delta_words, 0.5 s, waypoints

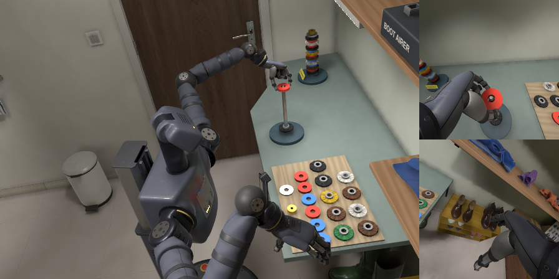R 79 869 590, 0 100 0, 98 0 -22, 96, tips 15 -12 123, 21 106 124, 4 106 125, -13 107 122, -28 104 102. L 163 971 1523, 16 87 -46, -93 -3 -37, 34, tips 15 -13 124, 15 -79 125, 6 -45 63, -11 -43 56, -22 -42 51. Camera 1256, -11 62 77, 98 18 0

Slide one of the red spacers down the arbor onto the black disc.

R right 0 L down 150 tipaway 0 close 15t501487499i501513498r500500500l500500500
